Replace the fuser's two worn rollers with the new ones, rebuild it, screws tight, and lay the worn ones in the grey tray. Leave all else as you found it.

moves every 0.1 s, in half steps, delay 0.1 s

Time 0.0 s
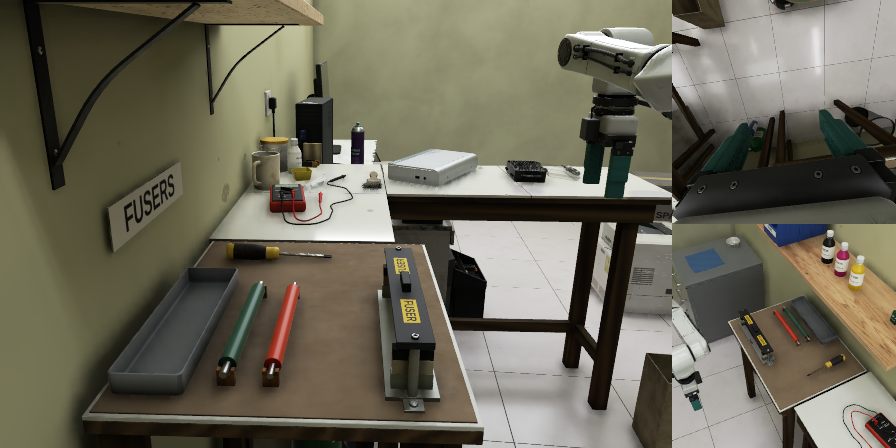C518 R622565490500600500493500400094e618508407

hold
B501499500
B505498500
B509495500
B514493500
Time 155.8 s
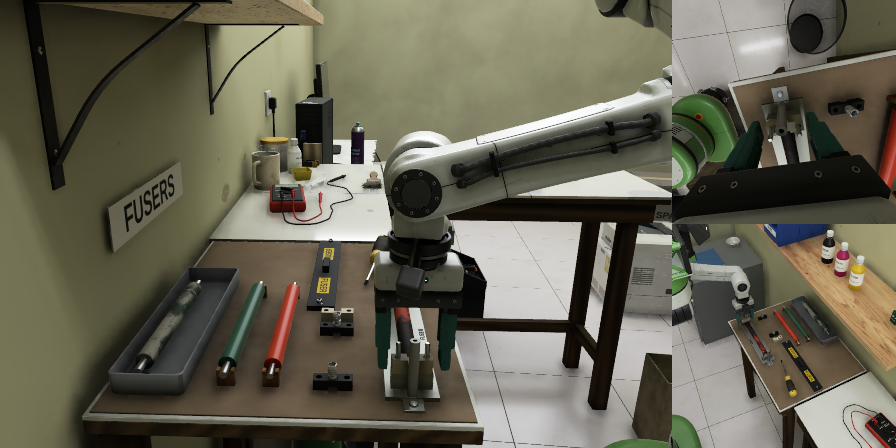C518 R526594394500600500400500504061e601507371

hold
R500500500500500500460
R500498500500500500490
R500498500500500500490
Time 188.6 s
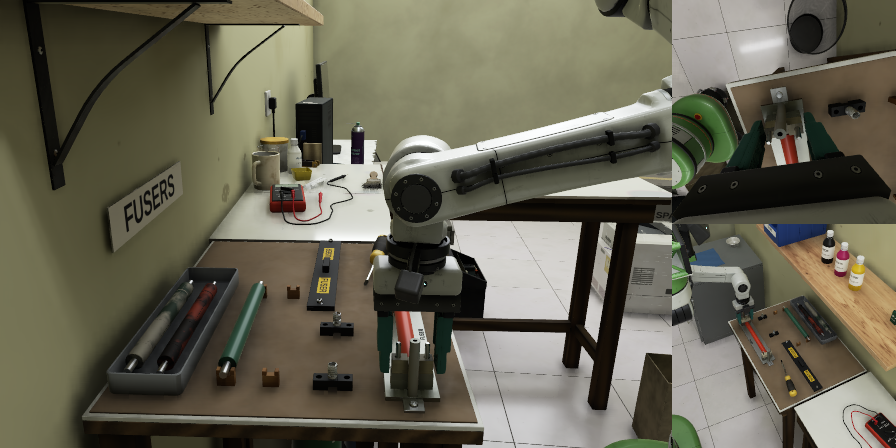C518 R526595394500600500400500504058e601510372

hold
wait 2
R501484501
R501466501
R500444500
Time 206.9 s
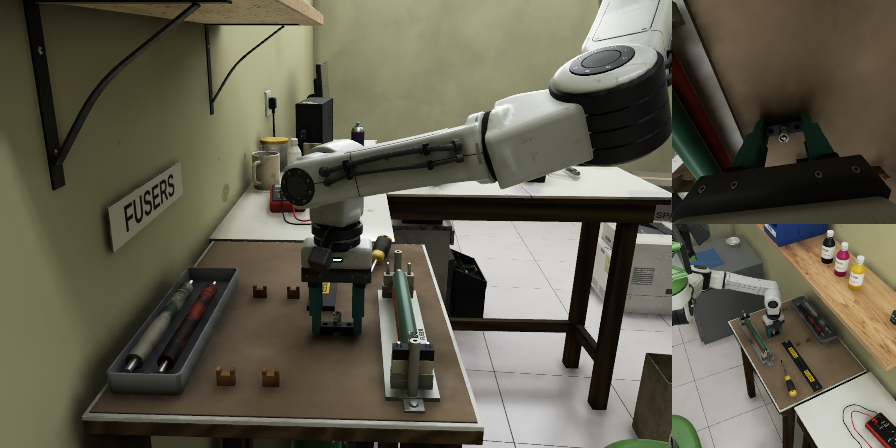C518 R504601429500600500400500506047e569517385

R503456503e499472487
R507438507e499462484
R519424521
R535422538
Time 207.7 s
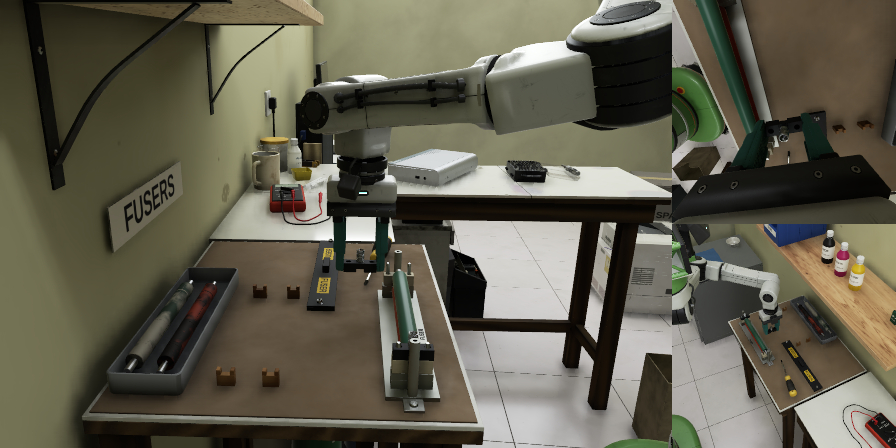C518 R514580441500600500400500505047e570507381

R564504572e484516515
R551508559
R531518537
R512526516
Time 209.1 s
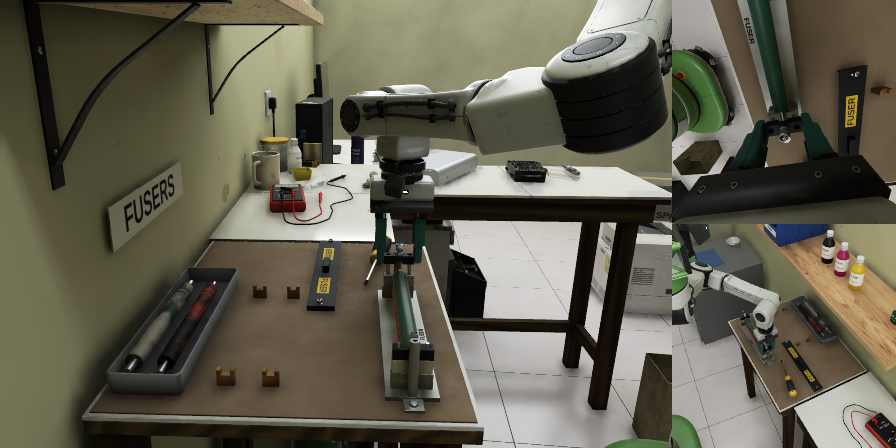C518 R529585457500600500400500505047e567514385

R501510499
R501510499
R500508500
R499508501
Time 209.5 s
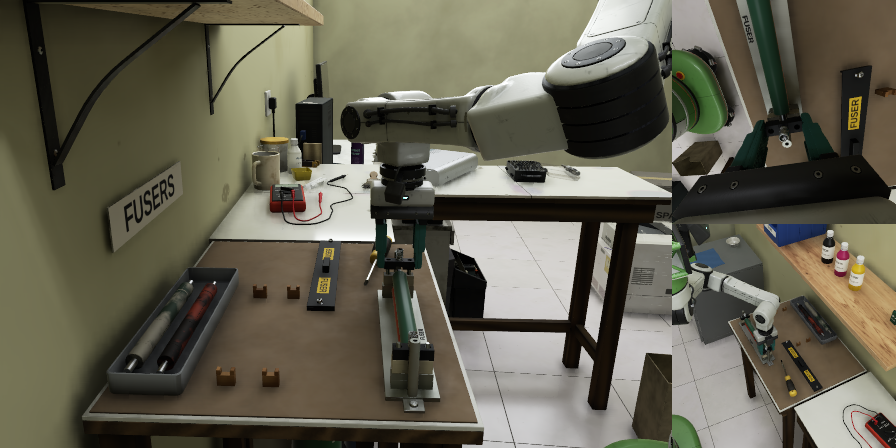C518 R529588457500600500400500505047e568515385

R500510500
R500510500
R500508500500500500511
hold
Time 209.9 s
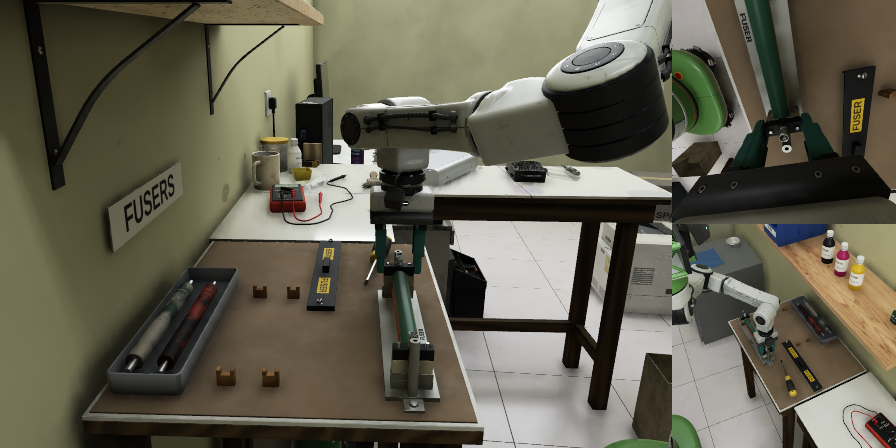C518 R529590457500600500400500505047e568516386

hold
hold
hold
hold
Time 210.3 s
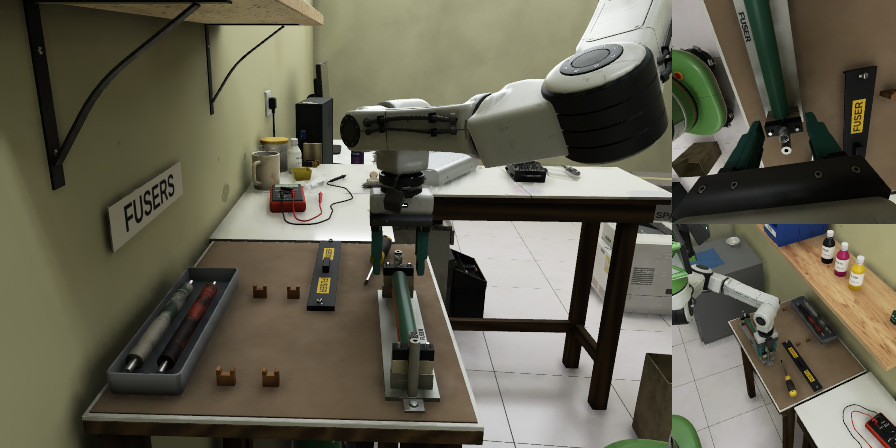C518 R528590457500600500400500505058e568516386

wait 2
R500490500
R500478500
R500462500
R499452501500496500500
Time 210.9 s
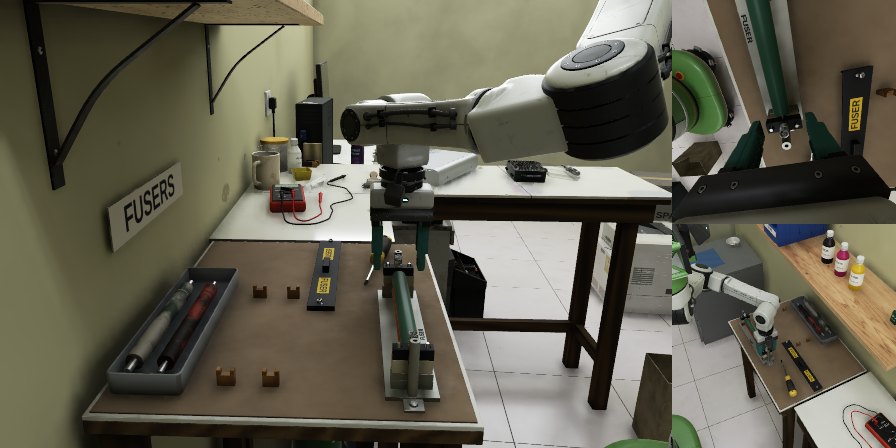C518 R529587457500600500400500505058e568516386

R494456505500484500500
R487468515500468500500
R475482526500456500500
R466494534500446500500
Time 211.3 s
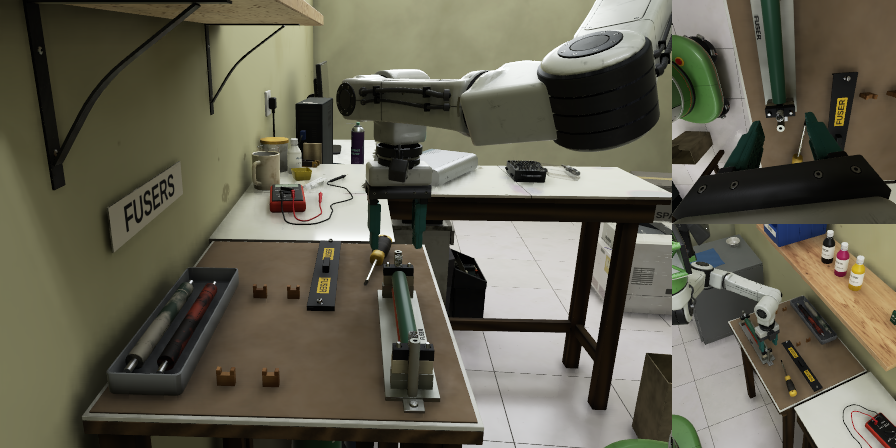C518 R527579459500600500401500489058e566513386

R460500537500442500500e465526538
R460500539500440500500e463524540
R460498539500440500500
R460500539500440500500
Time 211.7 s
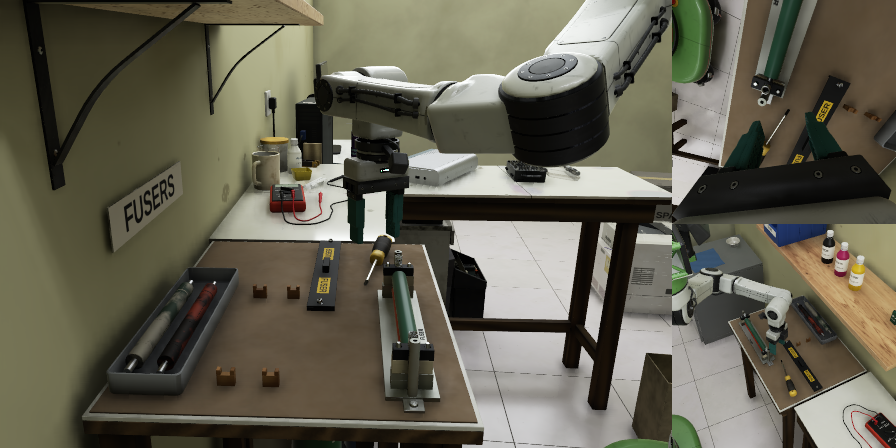C518 R518579467500600500414500449058e559519393

R460500539500440500500
R460500539500440500500
R460500537499440501500
R462504538499440501500
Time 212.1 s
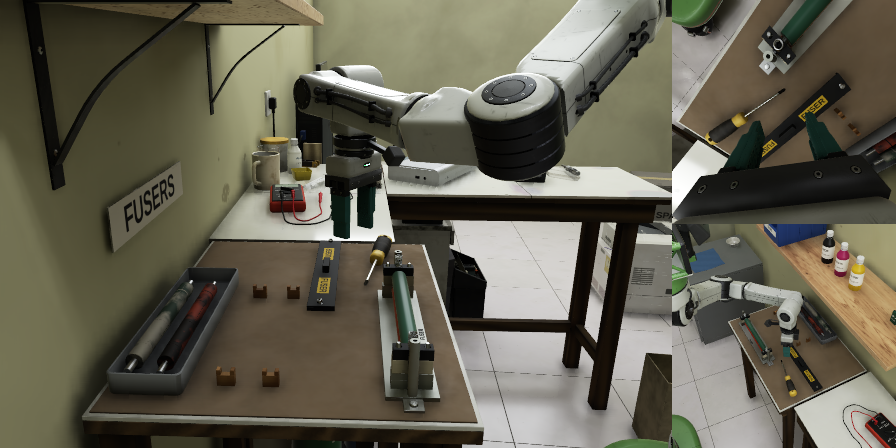C518 R510579475500600500444500417058e552524403

R462514538500440500500e476518547
R462526538501442501500
R468540530500452503500
R478552523500464500500
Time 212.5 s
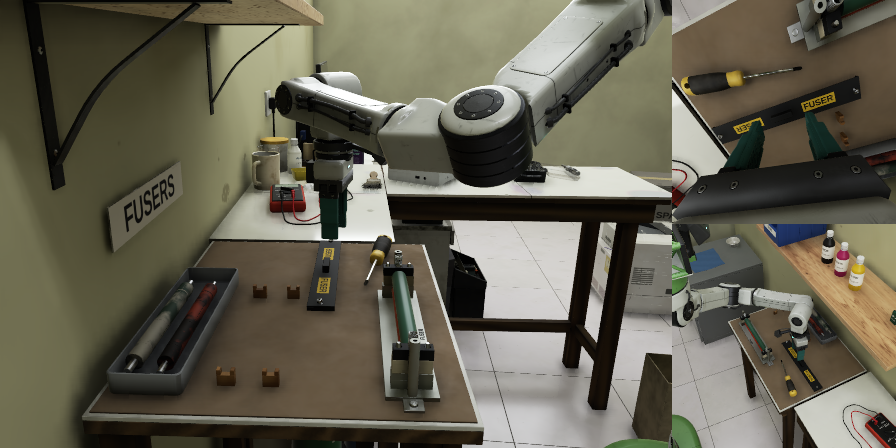C518 R502583483500600500483500402058e547529413

R487548512500480500500
R494538505501492501500
R499520501
hold
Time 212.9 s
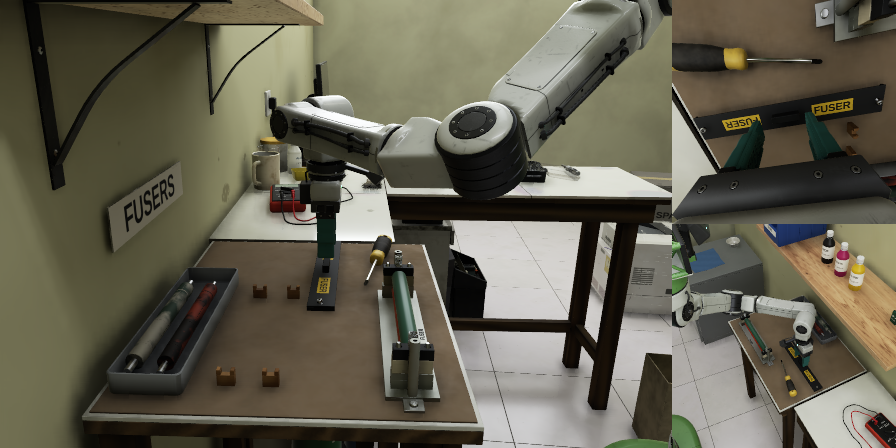C518 R499592486500600500496500400058e548534418

hold
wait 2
R499514499
R497530497
R499534499
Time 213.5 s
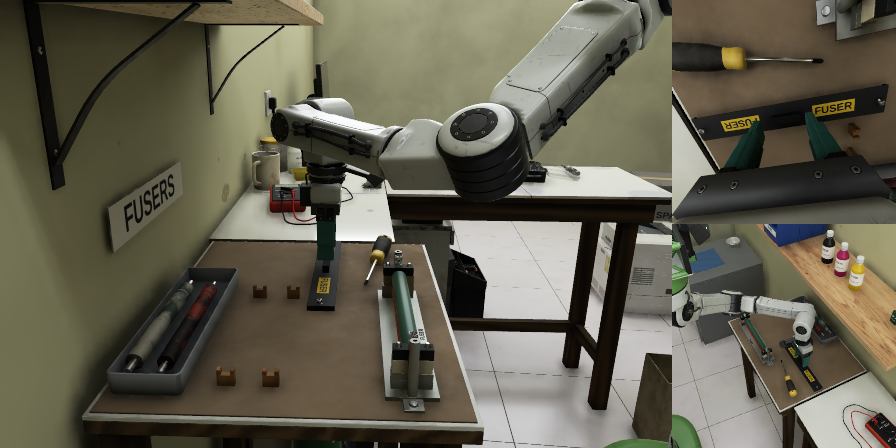C518 R499593485500600500495500400058e548535418

R500528500500500500460
R500516500500500500460
R500508500500500500460
hold
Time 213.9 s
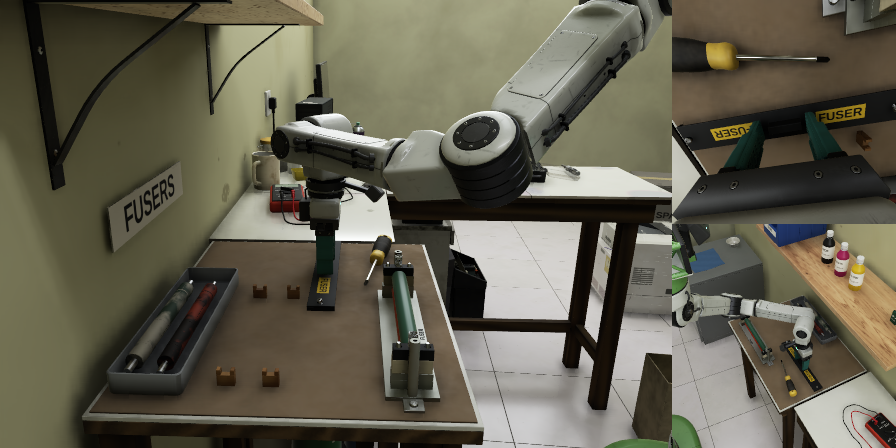C518 R499599485500600501495501400058e550537419

R500500500500500500460
R500498500500500500460e494494497
R500498500500500500490
R500498500500500500490
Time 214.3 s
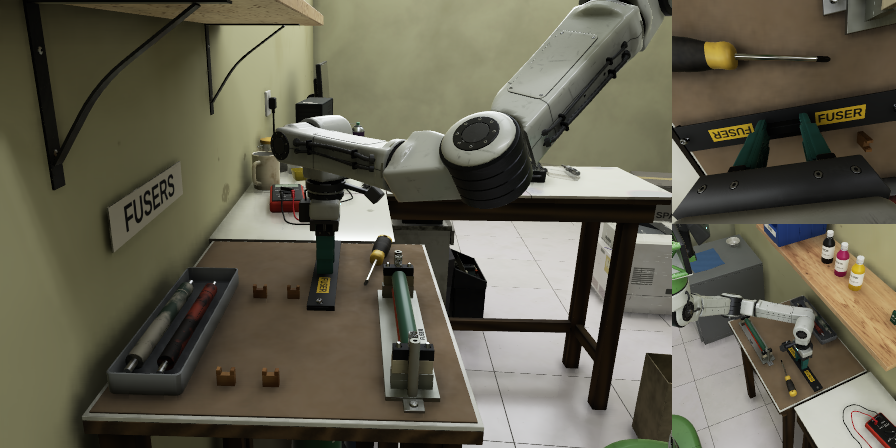C518 R499600485500600501496501400043e549537419

R500494500500500500490
R500484500
R501474499
R502460496
